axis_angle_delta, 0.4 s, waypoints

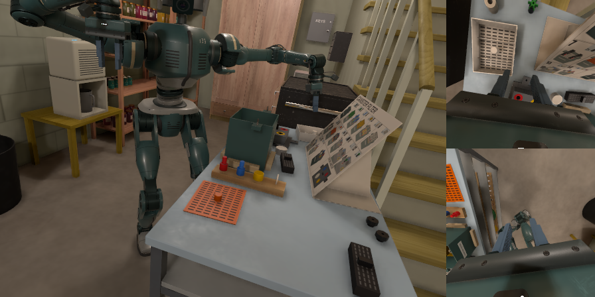R 335 -315 316, 0 0 -100, -50 -87 0, 38. L 336 571 182, 15 16 -98, 74 -67 0, 44. Base. Camera 1201 -393 433, -80 46 -39, 45 88 13

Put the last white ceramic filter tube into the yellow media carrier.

right position: 0.0 0.0 0.0
left position: 2.3 14.2 -7.6; rotation: 0.35 -0.22 0.91 13.3
base: 0.0 0.0 0.0
